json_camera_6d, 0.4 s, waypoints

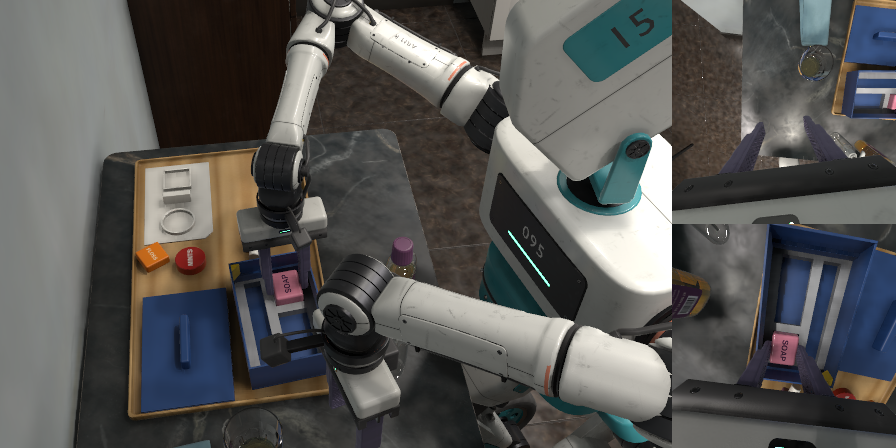R -81 95 1274, 0 67 74, -97 17 -16, 45. L 19 242 931, 0 68 74, -38 -68 62, 70. Base. Camera 1047, 0 -67 -74
{"right": {"position": [-0.081, 0.095, 1.274], "rotation": [0.239, 0.720, -0.652, -0.971, 0.174, -0.164], "gripper": 0.045}, "left": {"position": [0.019, 0.242, 0.931], "rotation": [-0.924, 0.279, -0.260, -0.381, -0.682, 0.624], "gripper": 0.070}, "base": [0.000, 0.000, 0.000]}

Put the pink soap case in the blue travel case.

{"right": {"position": [-0.081, 0.099, 1.279], "rotation": [0.240, 0.719, -0.652, -0.971, 0.174, -0.165], "gripper": 0.060}, "left": {"position": [0.019, 0.242, 0.931], "rotation": [-0.924, 0.280, -0.259, -0.382, -0.683, 0.623], "gripper": 0.070}, "base": [0.000, 0.000, 0.000]}
